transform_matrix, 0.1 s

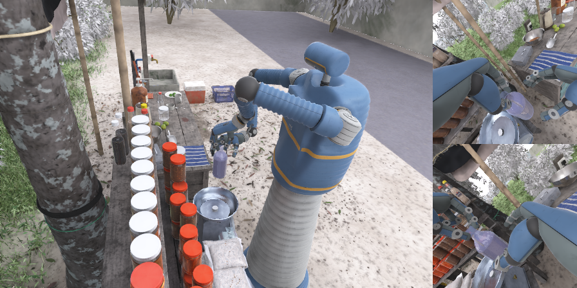R 460 -287 501, 33 91 -26, 94 -34 0, 125, tips 26 -1 198, 37 150 200, 7 150 200, -22 151 194. L 492 -197 609, 0 0 -100, -97 26 0, 19, tips 27 -48 198, 42 -94 200, 12 -93 200, -19 -70 90. Camera 682 1306 1624, -9 -83 -55, -100 6 7
right matrix: 0.088 0.940 0.330 0.460 0.244 -0.342 0.908 -0.287 0.966 0.001 -0.259 0.501; gripper: 0.125; thumb: 0.026 -0.001 0.198; index: 0.037 0.150 0.200; middle: 0.007 0.150 0.200; ring: -0.022 0.151 0.194
left matrix: -0.260 -0.966 0.003 0.492 -0.966 0.260 0.002 -0.197 -0.002 -0.002 -1.000 0.609; gripper: 0.019; thumb: 0.027 -0.048 0.198; index: 0.042 -0.094 0.200; middle: 0.012 -0.093 0.200; ring: -0.019 -0.070 0.090

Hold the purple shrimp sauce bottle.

right matrix: 0.087 0.940 0.331 0.460 0.244 -0.342 0.907 -0.287 0.966 0.001 -0.259 0.501; gripper: 0.124; thumb: 0.027 0.000 0.198; index: 0.037 0.150 0.199
left matrix: -0.261 -0.965 0.004 0.494 -0.965 0.261 0.002 -0.198 -0.003 -0.003 -1.000 0.613; gripper: 0.005; thumb: 0.030 -0.081 0.187; index: 0.039 -0.078 0.194; middle: 0.010 -0.076 0.192; ring: -0.019 -0.069 0.090
